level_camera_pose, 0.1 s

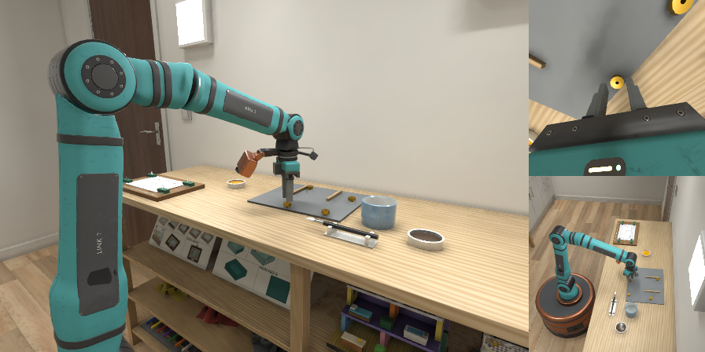R 70 295 944, 0 100 0, 22 0 -97, 32. Base. Camera 1180, 0 23 97, 100 2 0
R518574486500600500522500403032 B500500500

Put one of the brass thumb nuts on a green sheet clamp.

R517578486
